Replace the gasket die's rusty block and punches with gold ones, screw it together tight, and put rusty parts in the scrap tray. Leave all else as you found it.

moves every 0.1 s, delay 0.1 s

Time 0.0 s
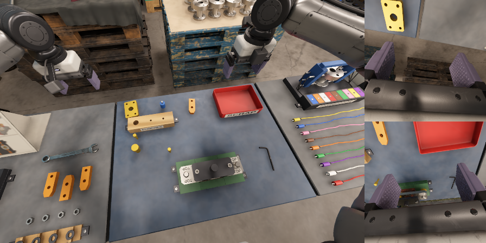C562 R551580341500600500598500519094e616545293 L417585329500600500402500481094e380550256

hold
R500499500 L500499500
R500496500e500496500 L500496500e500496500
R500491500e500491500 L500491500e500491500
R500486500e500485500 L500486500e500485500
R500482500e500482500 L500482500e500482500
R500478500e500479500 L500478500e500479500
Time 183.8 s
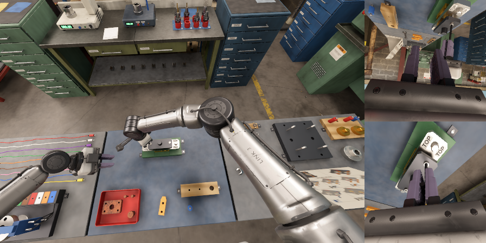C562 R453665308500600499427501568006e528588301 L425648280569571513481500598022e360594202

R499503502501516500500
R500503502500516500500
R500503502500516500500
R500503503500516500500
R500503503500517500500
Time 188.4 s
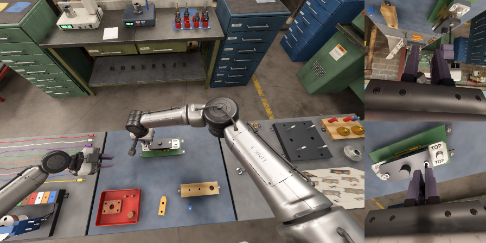C562 R455663308499599490400500506006e532590302 L425648280569571513481500598022e360593203

R501505501e499500500
R500504500e497498500
R499503500e498500499
R499504500
hold
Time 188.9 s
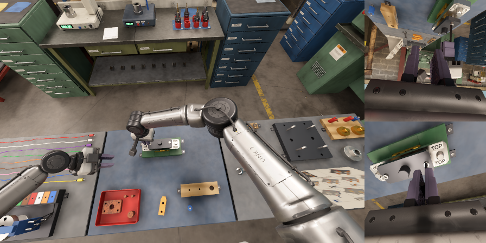C562 R455665308500599490400500506006e531590302 L425648280569571513481500598022e360593203

R499504501
R501504501
R503504501
R503504501501500500500
R501504501502500500500
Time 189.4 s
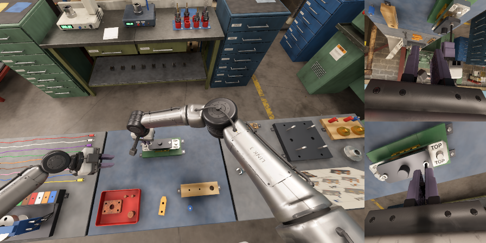C562 R456665309499599490400500506006e531590302 L425648280569571513481500598022e360593203

R500504499504500499500
R500504497506500500500
R500504496507500500500
R501504496506500500500
R500504497
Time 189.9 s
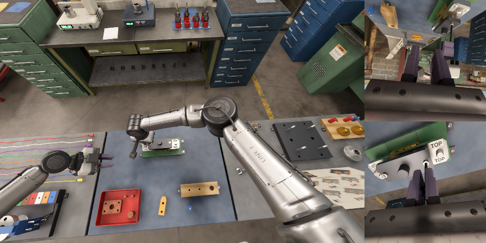C562 R455666308500600498400500506006e531589302 L425648280569571513481500598022e360593203

hold
hold
R500504499500506500500
R499503499500513500500
R499503500500516500500
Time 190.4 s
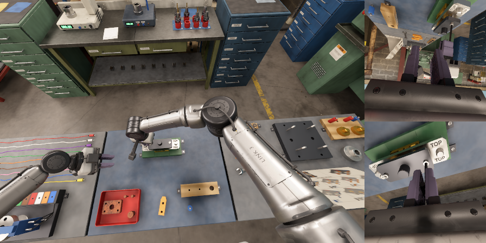C562 R455666308500600501401500511006e531588302 L425648280569571513481500598022e360593203

R499503500499516500500
R499502500499516500500
R499500500500516500500e498498500
R499500500500516500500
R499500500500516500500
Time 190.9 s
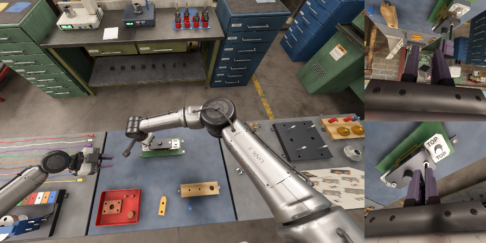C562 R455666308500600500408500539006e530589302 L425648280569571513481500598022e360593203

R498500501500516500500
R499500501499516500500
R499500501499510500500
R500500500
R500500500500501500500
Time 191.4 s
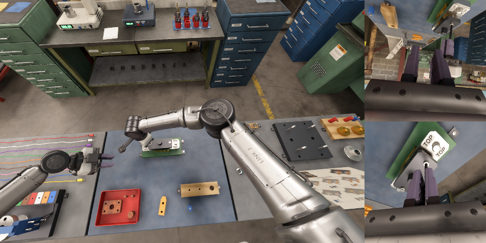C562 R454666308500600500419500559006e529590301 L425648280569571513481500598022e360593203

hold
hold
R500501501500508500500
R499502502500516500500
R499502502500520500500
R499502502500519501500
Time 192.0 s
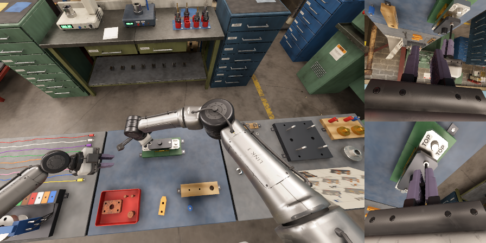C562 R453666309501600500428501569006e529590301 L425648280569571513481500598022e360593203

R500502501500512501500e499499500
hold
R501502500500502500500
hold
hold
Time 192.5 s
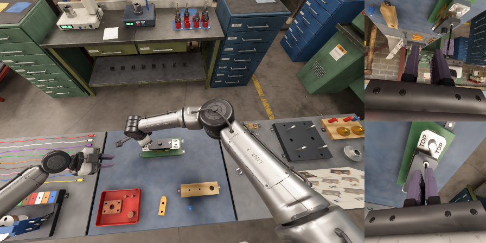C562 R453667309500600500438500579006e529590301 L425648280569571513481500598022e360593203

R500502501500508500500
R500502502500515500500
R500502502500519500500
R500502503500520500500
R500502503500520500500
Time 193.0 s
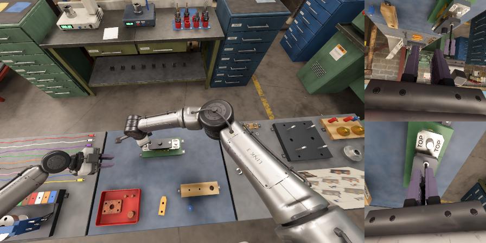C562 R453667310500600500454500589006e529591301 L425648280569571513481500598022e360593203

R500502502500518500500
R500502502500512500500
R501502501500507500500
hold
hold
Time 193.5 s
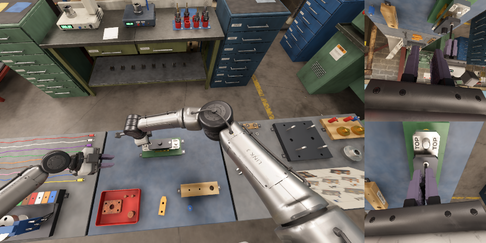C562 R453667310500600500473500596006e529592300 L425648280569571513481500598022e360593203

R501501500500497500500
R501501500500492500500
R501501500
R501500500500497500500
hold
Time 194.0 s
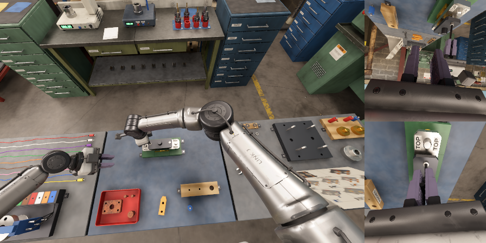C562 R453667310500600500466500594006e529592301 L425648280569571513481500598022e360593203

hold
R500497501
R500494501
R500491501
R500488500e501488504
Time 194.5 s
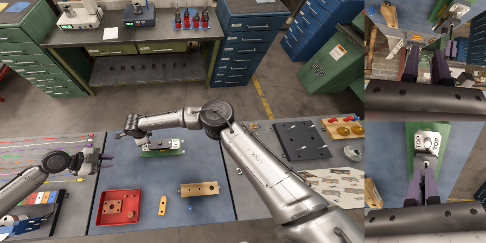C562 R453665310500600500465500594006e529591301 L425648280569571513481500598022e360593203

R501482499
R503476500500496500500
R514478501498484500500
R525484501497470500500
R534492501497461501500
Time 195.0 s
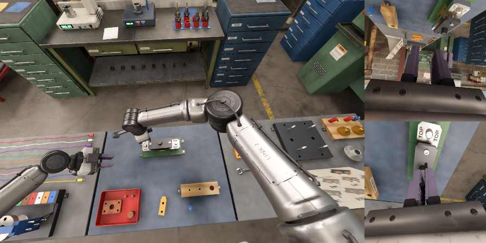C562 R457655310500600499451501587006e533584304 L425647280569571513481500598022e360593203

R537498501496457501500e535494510
R538500501496455502500e535494509
R537501501496455502500e534496507
R536505501496457503500e533500505
R532509501496461503500
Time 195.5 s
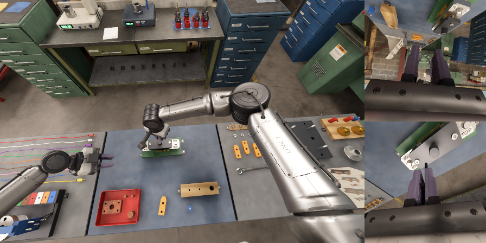C562 R476654311500600492404502528006e551581309 L425648280569571513481500598022e360593203

R521516501498474502500
R509520500499489501500
R501517500500497500500
R500511500
R500505501
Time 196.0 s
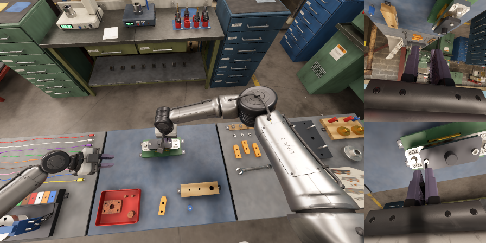C562 R483662311501599490400500496006e559585309 L425648280569571513481500598022e360593203

hold
hold
hold
R500502500
R500504500
R500505500
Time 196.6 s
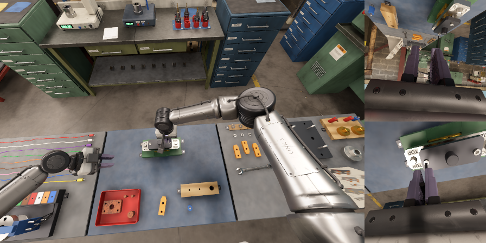C562 R483663311501599490400500496006e558586309 L425648280569571513481500598022e360593203

R500505500
R500504500
R500503500
R499503500
R499503501
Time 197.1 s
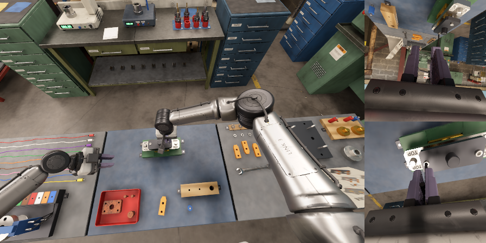C562 R483665311501599490400500496006e558587309 L425648280569571513481500598022e360593203

R501503501
R503504501
R502504501501500500500
R501504501502500500500
R500503499504500500500
